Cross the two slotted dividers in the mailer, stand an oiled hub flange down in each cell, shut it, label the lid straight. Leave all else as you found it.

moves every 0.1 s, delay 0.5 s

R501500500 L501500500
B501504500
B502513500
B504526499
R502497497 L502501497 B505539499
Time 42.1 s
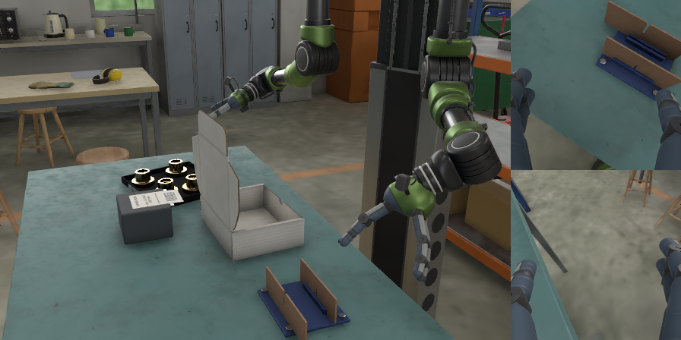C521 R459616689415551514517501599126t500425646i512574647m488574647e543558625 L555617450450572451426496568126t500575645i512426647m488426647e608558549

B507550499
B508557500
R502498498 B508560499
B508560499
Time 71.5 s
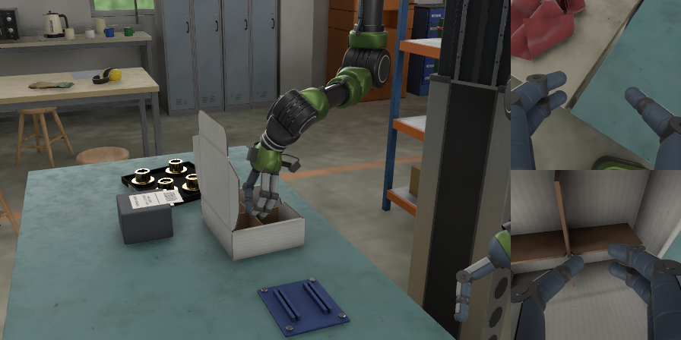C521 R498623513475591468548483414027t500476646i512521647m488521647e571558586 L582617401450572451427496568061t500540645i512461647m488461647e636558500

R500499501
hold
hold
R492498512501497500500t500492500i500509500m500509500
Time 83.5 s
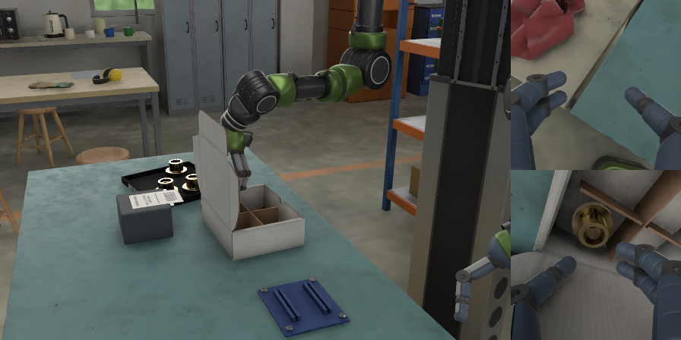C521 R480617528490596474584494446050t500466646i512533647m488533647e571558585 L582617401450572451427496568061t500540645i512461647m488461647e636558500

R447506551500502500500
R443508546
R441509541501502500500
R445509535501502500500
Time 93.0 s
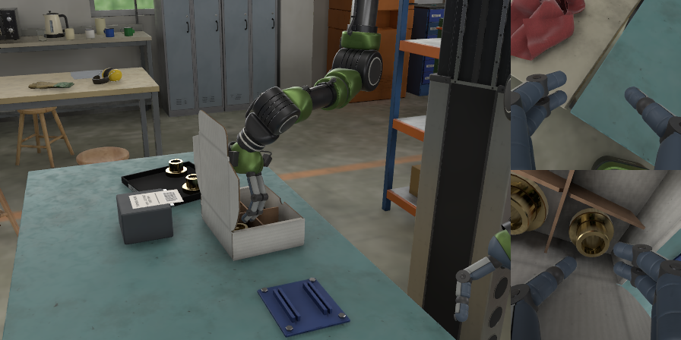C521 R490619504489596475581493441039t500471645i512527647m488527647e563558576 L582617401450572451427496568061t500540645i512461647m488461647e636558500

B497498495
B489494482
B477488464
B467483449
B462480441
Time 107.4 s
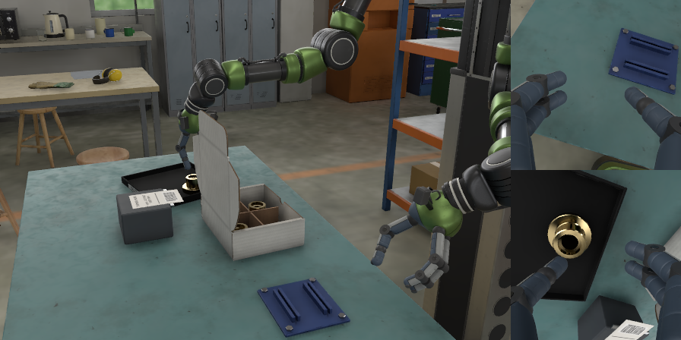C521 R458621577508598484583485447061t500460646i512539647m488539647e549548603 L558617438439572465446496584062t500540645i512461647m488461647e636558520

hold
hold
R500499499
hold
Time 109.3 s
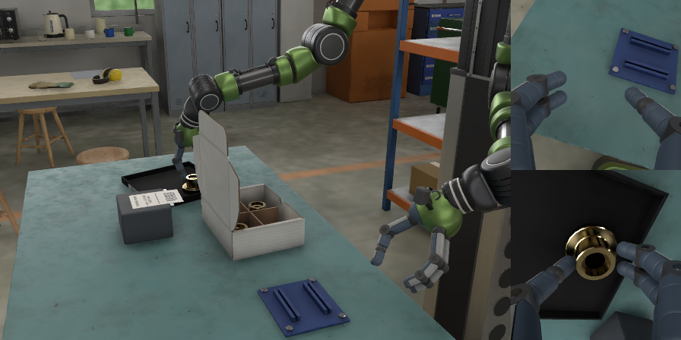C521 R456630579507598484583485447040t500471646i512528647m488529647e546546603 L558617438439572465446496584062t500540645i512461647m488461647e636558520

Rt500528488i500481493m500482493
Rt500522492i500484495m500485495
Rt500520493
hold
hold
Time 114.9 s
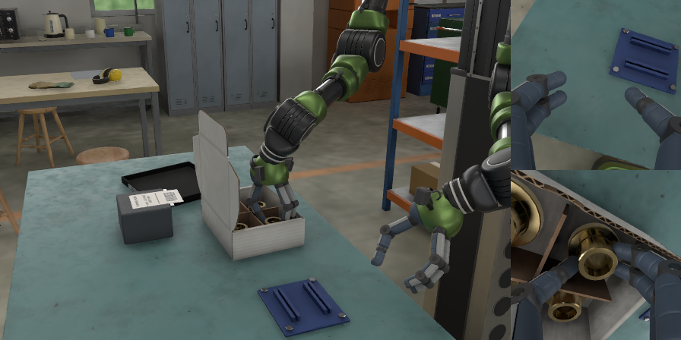C521 R509631512507598484583485447033t500475645i512525646m488524646e566547580 L558617438439572465446496584062t500540645i512461647m488461647e636558520

R501473502
R501467502
R501467502t500499500m500501500
R501476501t500498500
Rm500501500
R501496502
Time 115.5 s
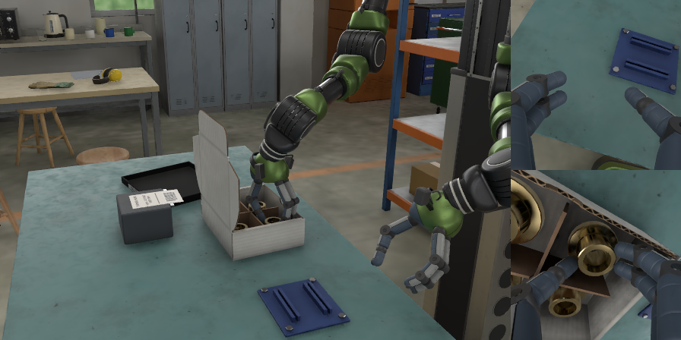C521 R508627511507598484583486447038t500472645i512528647m488527647e567548581 L558617438439572465446496584062t500540645i512461647m488461647e636558520

hold
hold
hold
R499498503498508496500t500491501i500509500m500509500 L490496507501504500500t500503500i500497500m500497500
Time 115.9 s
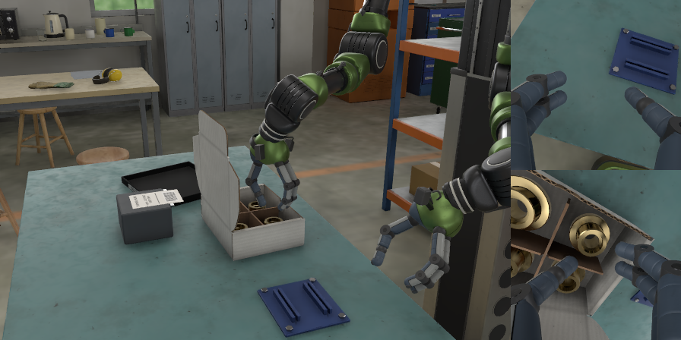C521 R509617512507598484583486447040t500471645i512528647m488528647e568549582 L558617438439572465446496584062t500540645i512461647m488461647e636558519

R497497505496518492500t500486501i500514500m500513500 L477493514503508499500
R494496508493528488500t500488500i500512500m500512500 L460488523505514498500
R493496510492535485500 L449485529507518498500
R493495512491539482500 L440483534509522498500
R493495513491541481500 L436481537509524498500
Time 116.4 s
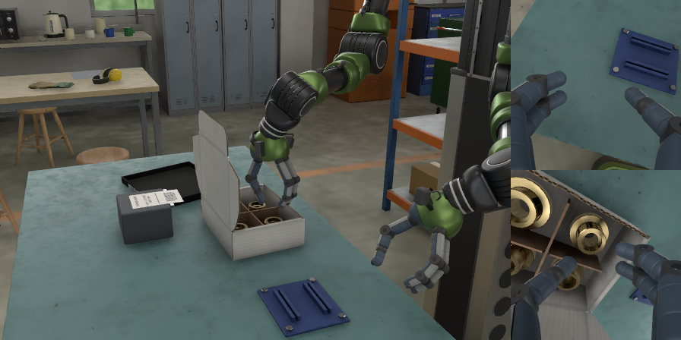C521 R509617512507598484583485447041t500470645i512529647m488529647e567549583 L558617438439572465447496584062t500540645i512461647m488461647e635558519

R493494515491542481500 L433480538510524497500
R491494518491542482500 L433480538510524497500
R490493522491541482500 L432480538510524497500
R488492526490541482500 L433480538509524498500
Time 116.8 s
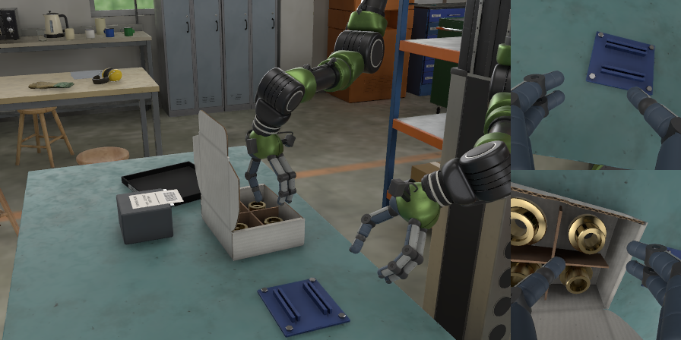C521 R507616514514595473558470424067t500457645i512541647m488541647e563548583 L544613445436575480461491592067t500543645i512459647m488459647e631558511

R487491529489541483500 L438481536509523498500
R485491532489542484500 L445483532508520498500
R484490536489542484500 L458486525506516498500
R483489539489542484500 L470490518504511499500
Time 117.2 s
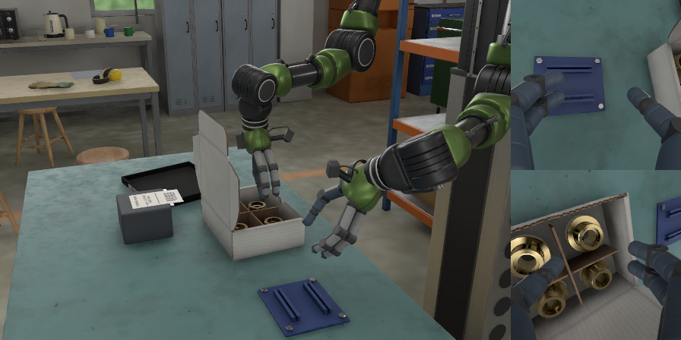C521 R504614518516588455507453412068t500457645i512542647m488542647e559548588 L521607458437578507487481597067t500543645i512459647m488459647e615555497

R481488541489542484500 L485494510
R479488541489542484500 L494496505
R477488540489542483500
R475488537490541481500 L501499501
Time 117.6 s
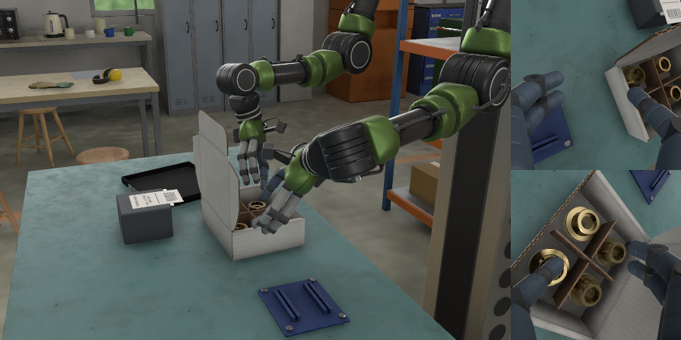C521 R499611527506579438455447428068t500457645i512542647m488542647e560552598 L499601470445577531512471595067t500543645i512459647m488459647e595545486

R471488532492540478500
R468489526493538475500
R463490516494534471500
R460491508494530467500
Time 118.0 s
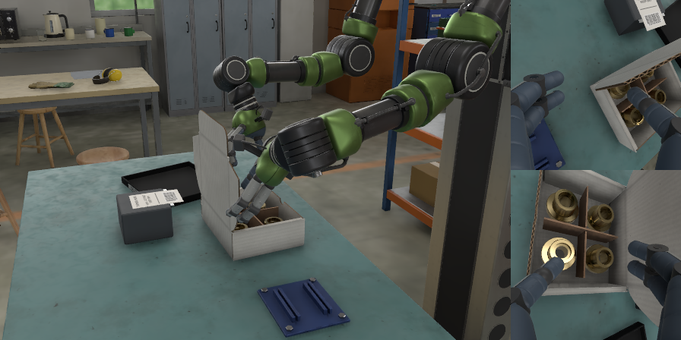C521 R491607541487571431418453468068t500457645i512542647m488542647e565554607 L493599474448577537519468593067t500543645i512459647m488459647e589541484

R457491499495525464500
R458492494495521464500
R465493493496516470500
R475495494497512478500
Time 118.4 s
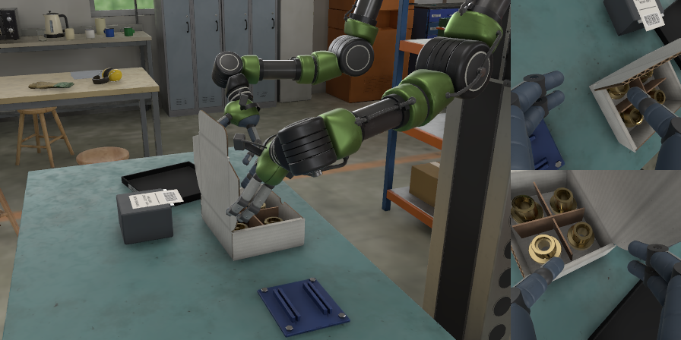C521 R480603551473570434404477515068t500457645i512542647m488542647e561553610 L493599474447577537519468593067t500543645i512459647m488459647e589541484

R487496497499507487500
hold
hold
hold
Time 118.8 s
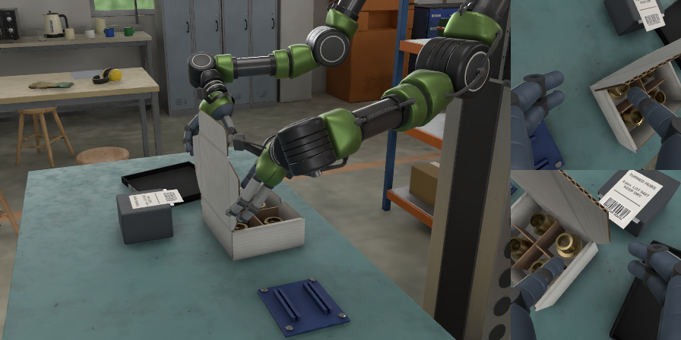C521 R465601551485575436412518543068t500457645i512542647m488542647e540543608 L493600474447577537519468593067t500543645i512459647m488459647e589541484

hold
hold
hold
hold
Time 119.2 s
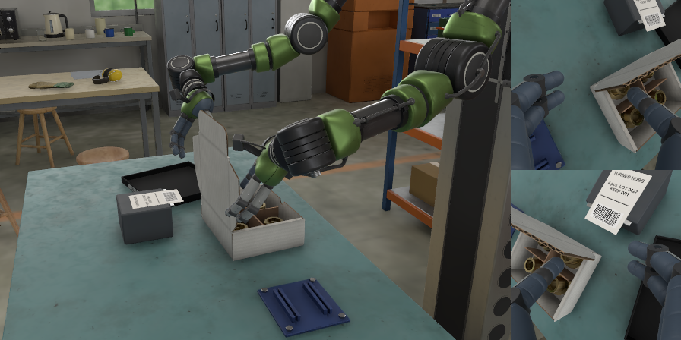C521 R460600550492577436420533550068t500457645i512542647m488542647e534539608 L493600474447577537519468593067t500543645i512459647m488459647e589542485

R502499500
hold
hold
hold
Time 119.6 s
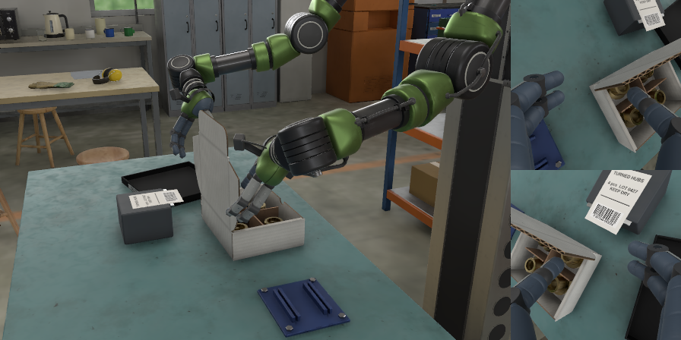C521 R460600550491577436420532550068t500457645i512542647m488542647e534539608 L493599474447577537519468593067t500543645i512459647m488459647e589541485

R501499492500498500500t500504500i500496500m500496500 L495500506500503500500t500496500i500504500m500504500
R502499483500497500500t500512500i500488500m500488500 L489500512500504500500t500488500i500512500m500512500
R506498475500497500500t500512500i500488500m500488500 L486499521500504500500t500488500i500512500m500512500
R510499472t500512500i500488500m500488500 L487499526t500488500i500512500m500512500
R514498473500501500500t500504499i500497499m500497499 L490499528501499500500t500496499i500503499m500503499
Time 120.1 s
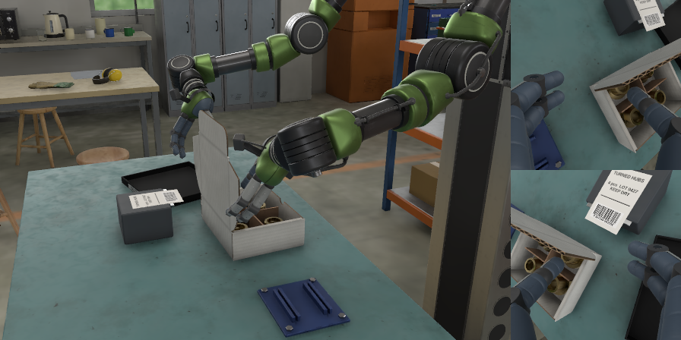C521 R461600550491577436420532550068t500457645i512542647m488542647e534539607 L493599474447577537519468593067t500543645i512459647m488459647e589542485

R515498476500505500500t500513497i500490498m500490498 L493498527500495500500t500486497i500510498m500510498
R513499485499513501500t500522492i500482495m500482495 L499499520500487500500t500497500i500502500m500502500
R511499494499521501500t500524491i500481494m500481494 L504499511500479501500t500490498i500508499m500508499
R510499500500527500500t500493503i500504502m500503502 L508499507500473501500t500504502i500499501m500500501
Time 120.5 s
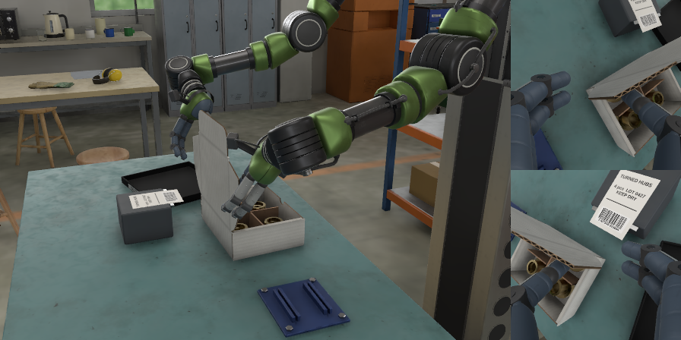C521 R461600544493577436418532548047t500467645i512532647m488532647e533537604 L490600478449577539522468592046t500532646i512469647m488469647e585539485

R510498501499531500500t500486506m500506503 L509499506501469501500
R510499500499533500500t500482506m500506502 L509499507501467500500
R511501500499534500500t500488504m500503501 L508500508501466500500
R511501498500534500500t500492502 L507500509500466500500t500503500
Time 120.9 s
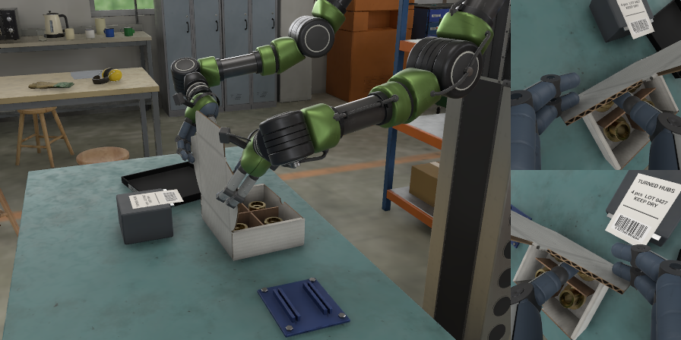C521 R465600536487577437422532554018t500483641i512517644m488521645e543544604 L487600486446577534514468594030t500523644i512476646m488474646e591545492

R512500496500533500500 L506500511500467501500m500503499
R511500495500530500500t500497500m500498499 L505500512500470501500
R511500493499527500500t500498500m500497499 L504500512500473501500m500504499
R509500491499523500500t500498500 L503499512501477501500
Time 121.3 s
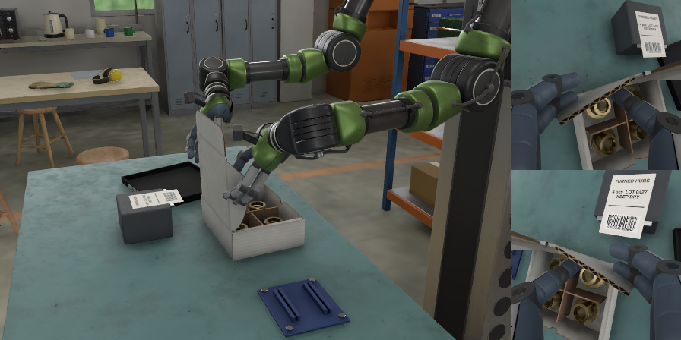C521 R468599537466577445446532578036t500473646i512524646m488527647e562553607 L489600488437577513480468593033t500524645i512475646m488473647e607554503

R508500491499519500500t500498500m500496498 L501499512501482501500t500502501
R506500493500512500500t500498500m500495498 L501499509500488500500m500504499
Rm500495498 L501499505500494500500t500501500m500505499
Rt500498501m500494498
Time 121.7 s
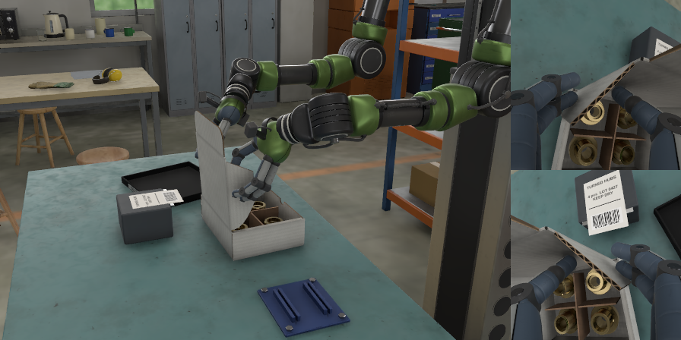C521 R471600536449577462478532592039t500471646i512524647m488529648e576557610 L490600490437577489448468579034t500526645i512475646m488473647e618557510

hold
Lt500499500m500505498
Rm500494498 L501500501m500506498
R501500500502499502500t500506500i500495500m500499500 L502500501498501500500t500495500i500505500m500502499
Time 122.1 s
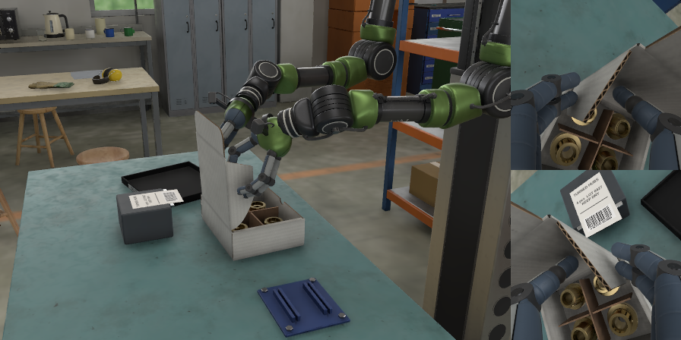C521 R473600534442577472497533594036t500473646i512525647m488528647e580558610 L491600493440577477434468568035t500527646i512475646m488473647e621557512

R503501500504496505500 L503501502494504501500t500495500m500501500
R504502501506494508500t500507499i500495500 L504502502490506502500t500495500i500505500
R505503501507493510500t500507499i500495500m500499500 L505503502488507502500t500495500i500505500m500501500
R505503502507492511500t500506500i500495500 L505503502488507502500t500495500i500505500
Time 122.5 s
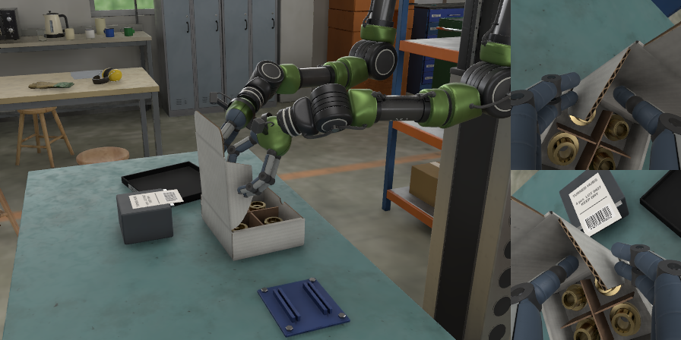C521 R473600534442576472498533594036t500473646i512525647m488527647e580558610 L491600493440576477433468567035t500527645i512475646m488474647e621557512

R504503501507492511500t500505500i500495500 L505503502488508502500t500495500i500505500
R504503501507492510500t500505500i500498500 L504503502488508502500t500495500i500505500
R505504501507493510500t500506500i500500499 L504503502487508502500t500495500i500500499
R505504502507493510500t500505500 L505503502487507502500t500495500i500500499
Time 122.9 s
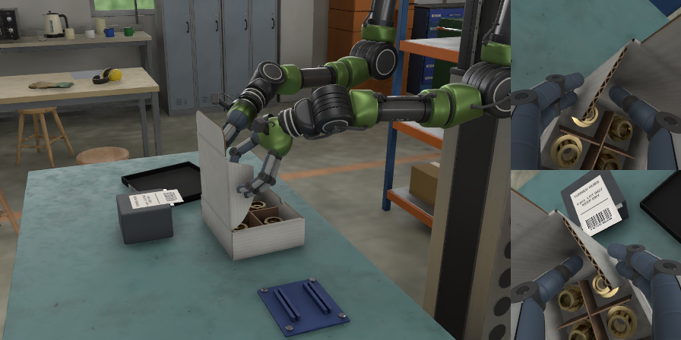C521 R474600534438574473492528596028t500479646i512520647m488529647e581558611 L491600494438574474437472572028t500521645i512480647m488473647e622558513

R505504502507493510500t500505500 L505503502487507502500t500495500
R505503502508492510500t500506500i500499500 L505503502488508502500t500495500i500501500
R505503502508492510500t500505498i500496499m500495499 L504503502488508502500t500495500i500501500
R504503501506493509500t500513492i500487495m500486496 L504503502490506502500t500497500i500501500
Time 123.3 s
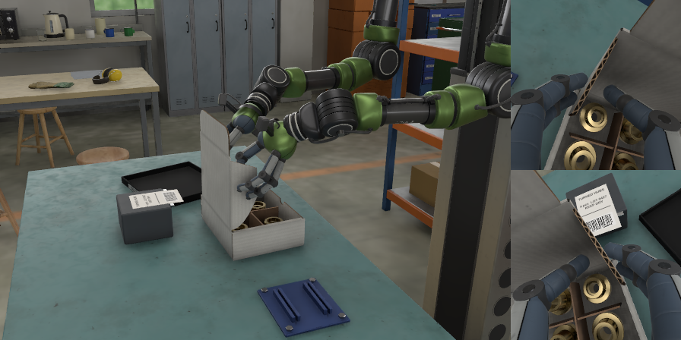C521 R475601535432568473480518596020t500486646i512518647m488529647e583558612 L492601494434568469444482581020t500515645i512483647m488473647e624558513

R503502501t500521486i500479491m500479493 Lt500491495i500510497m500510497
Rt500520486i500477490m500479492 Lt500482489i500519493m500518494
Rt500515490i500479491m500484494 Lt500477484i500525489m500523491
Rt500514492 Lt500484489i500521491m500517494
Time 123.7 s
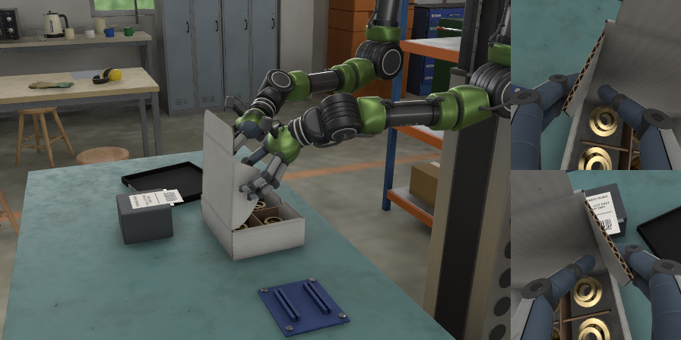C521 R476602535426561473470506595014t500493646i512520647m488529647e585558613 L494602495429561465452494588015t500509646i512481647m488473647e627558514

Li500522491m500517495
Lt500486491m500517494
R503499499499500501500i500479491 L502499503500501501500
R506501498498500504500 L503500505498501504500
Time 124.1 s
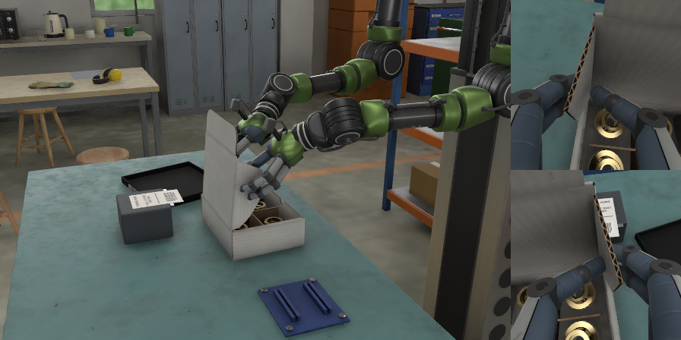C521 R476603536423558471465500594000t500503639i512515645m488519644e586558614 L494603495427558464456500590000t500498640i512484646m488482644e628558514

R511503498497500507500 L507503508497501508500
R515506500496500512500 L511506511495500512500
R518509502494500515500 L514509512494500515500
R518512503494500516500i500476490m500485495 L515511511493500516500
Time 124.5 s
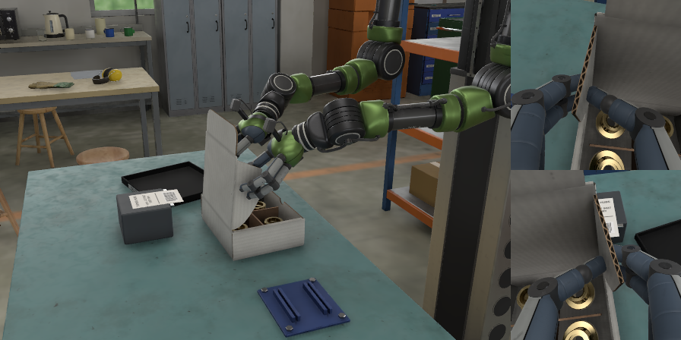C521 R477603536423557471465500594000t500503640i512515645m488519644e586558614 L494603495427558464456500590000t500498640i512485646m488482645e628558514

R517513504494499516500 L515513509492500516500i500524489m500515494
R515514504494499516500 L514514508492501515500
R514515504494499516500 L513515508493501514500
R513516504495500515500 L512516507493501514500
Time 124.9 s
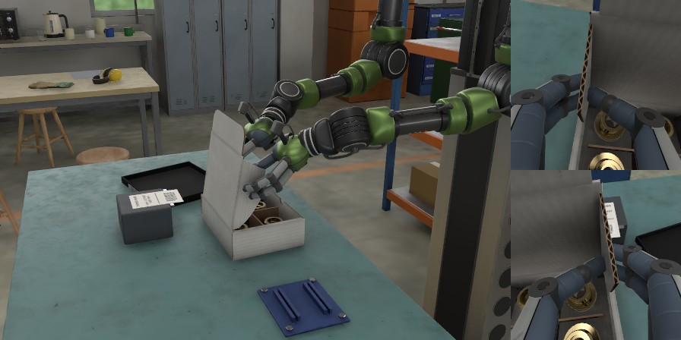C521 R480604536417546469466500594000t500503640i512517646m488518644e590558617 L497604497420546461456500590000t500498640i512484646m488483645e633558515

R512517504495500516500 L511518506493501515500
R511519504494500518500 L511520505492500517500
R509520504494500517500 L510520504492500517500
R506518504495500515500 L508518502493499514500
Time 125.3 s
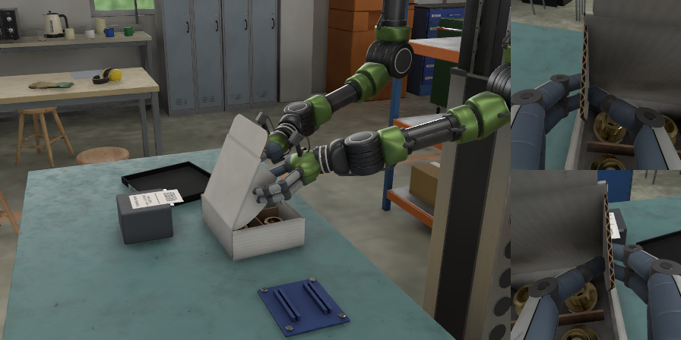C521 R485608538410527466465501594000t500503640i512517646m488518645e593558619 L501608499413527458456500590000t500498640i512483646m488484645e636558515

R504512504496500510500 L505513500495500509500
R502507502498500505500 L503507500
L501503501499500501500
hold
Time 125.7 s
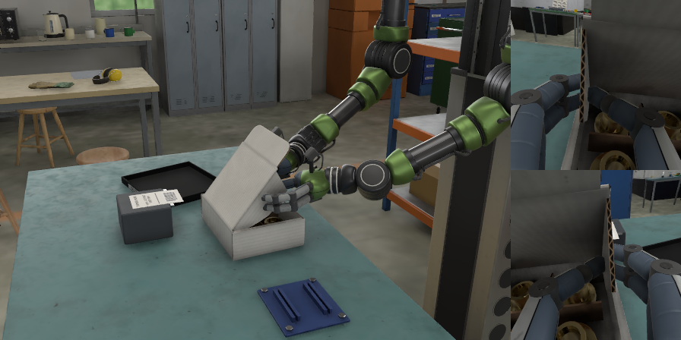C521 R488614540406506465465500594000t500503640i512517646m488517645e590558616 L505613500410506457456500590000t500498640i512484646m488484645e632558515

hold
R500501500 L500501501
Lt500489494i500516494m500511496
Lt500497498i500505499m500503499
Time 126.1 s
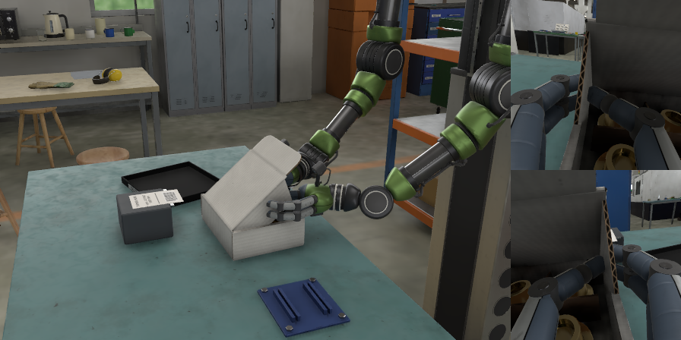C521 R489616541406495466466500594000t500503640i512516645m488517645e585558613 L507616500410496456456500590000t500498640i512485645m488484645e626558514

L501501500t500501500i500499500m500499500
Lt500502500i500498500m500498500
Lt500503500i500497500m500497500
Lt500505501i500496500m500496500
Lt500520503i500491500m500491500
Lt500520504i500493501m500493501
Lt500516503i500497501m500497501
Lt500508502i500501501m500502501
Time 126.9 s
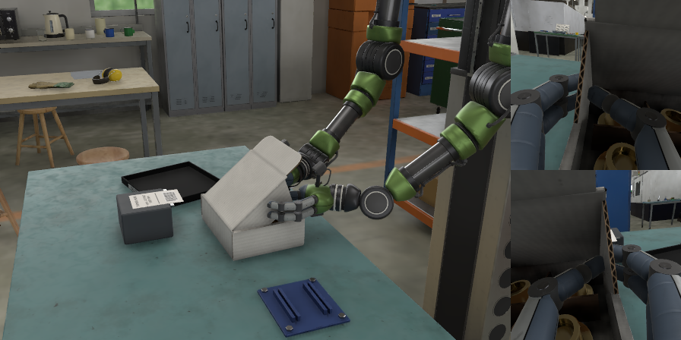C521 R489616541406495465465500594000t500502640i512516645m488517645e585558613 L507616500410496456456500590001t500500641i512482646m488481645e626558514

Lt500504501i500502500
hold
L501499499t500502500
L501500498
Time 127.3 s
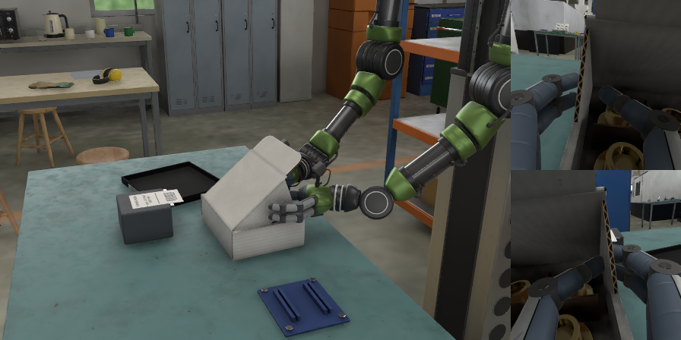C521 R489616541406495466465500594000t500502640i512516645m488517645e585558613 L507617500410497456456500590027t500518644i512475646m488474646e626558514

L504500499
L514500503
L526499509
L536500513
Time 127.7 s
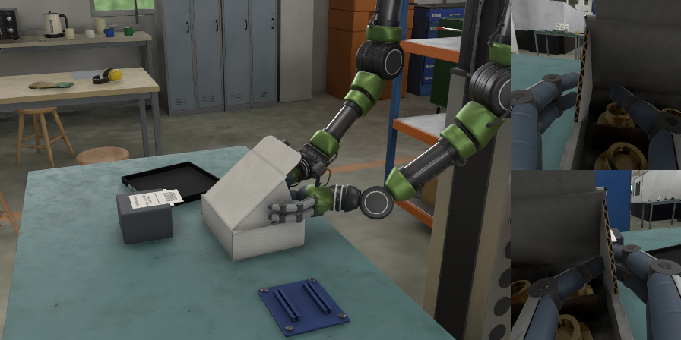C521 R489616541406495465465500594000t500502640i512516645m488517645e585558613 L507616500410497456456500590031t500524645i512476647m488476647e626558514

L540496514498502500500
L539486512491506497500
L537475508482511494500
L531467504476514492500
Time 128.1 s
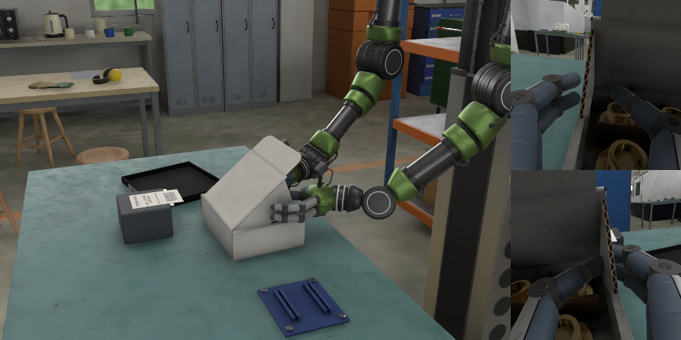C521 R489616541406495465465500594000t500502640i512516645m488517645e585558613 L510617501410497456456500590032t500525645i512476647m488476647e630558515

L526465500474515492500
L521465499473515491500
L517463502471516489500
L514461505470517487500
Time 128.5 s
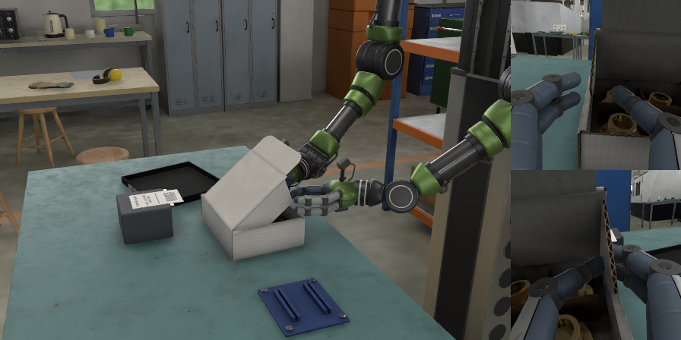C521 R489616541406495465465500594000t500502640i512516645m488517645e585558613 L523613506408496462462510592032t500525645i512476647m488476647e647557516

L505458511468518483500
L494457517467518480500
L478457525467517476500
L463459531467515473500
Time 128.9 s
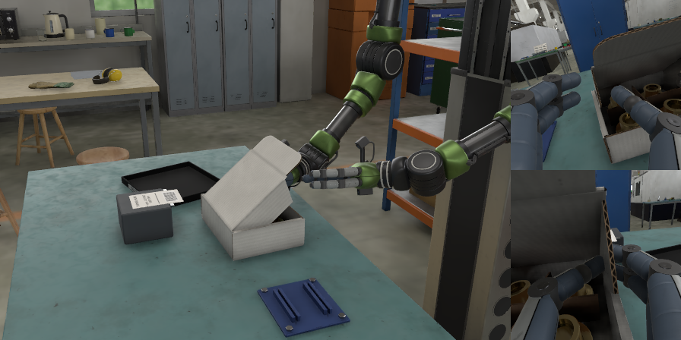C521 R489616541406495465465500594000t500502640i512516645m488517645e585558613 L531600507402498481482542589032t500525645i512476647m488476647e662554524

L452468532467511472500
L447483527466507474500
L452497519470503479500
L462506511476501484500
